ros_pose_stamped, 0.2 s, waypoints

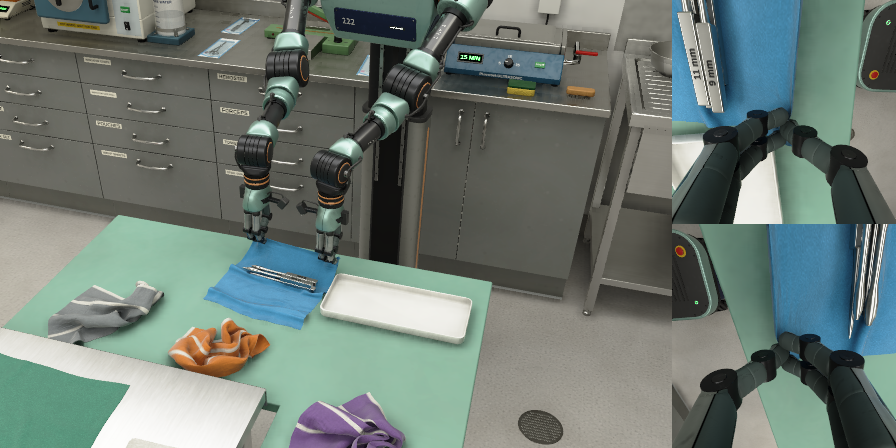R 619 -95 903, 0 0 -100, 100 -2 0, 0, tips 0 -4 146, 12 4 147, -12 4 147. L 624 96 903, 0 0 -100, -100 2 0, 0, tips 0 5 146, 12 -4 147, -12 -5 147. Base. Camera 1869 644 1884, -77 -33 -55, -40 92 1
right_pose: {position: {x: 0.6193, y: -0.0945, z: 0.9034}, orientation: {x: -0.715, y: -0.699, z: 0.001, w: 0.001}}
right_gripper: {position: 0.0000}
right_thumb: {thumb_x: 0.0000, thumb_y: -0.0045, thumb_z: 0.1455}
right_index: {index_x: 0.0115, index_y: 0.0037, index_z: 0.1468}
right_middle: {middle_x: -0.0115, middle_y: 0.0043, middle_z: 0.1466}
left_pose: {position: {x: 0.6238, y: 0.0962, z: 0.9034}, orientation: {x: 0.701, y: -0.713, z: 0.000, w: 0.001}}
left_gripper: {position: 0.0000}
left_thumb: {thumb_x: 0.0000, thumb_y: 0.0050, thumb_z: 0.1460}
left_index: {index_x: 0.0115, index_y: -0.0044, index_z: 0.1471}
left_middle: {middle_x: -0.0115, middle_y: -0.0047, middle_z: 0.1470}
base: {forward: 0.0000, left: 0.0000, turn_left: 0.000}

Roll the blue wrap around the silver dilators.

right_pose: {position: {x: 0.6196, y: -0.0951, z: 0.9040}, orientation: {x: -0.715, y: -0.700, z: 0.002, w: 0.001}}
right_thumb: {thumb_x: 0.0000, thumb_y: 0.0224, thumb_z: 0.1284}
right_index: {index_x: 0.0115, index_y: -0.0176, index_z: 0.1353}
right_middle: {middle_x: -0.0115, middle_y: -0.0163, middle_z: 0.1352}
left_pose: {position: {x: 0.6242, y: 0.0970, z: 0.9033}, orientation: {x: 0.701, y: -0.713, z: -0.001, w: 0.000}}
left_thumb: {thumb_x: 0.0000, thumb_y: -0.0227, thumb_z: 0.1284}
left_index: {index_x: 0.0115, index_y: 0.0174, index_z: 0.1352}
left_middle: {middle_x: -0.0115, middle_y: 0.0168, middle_z: 0.1353}
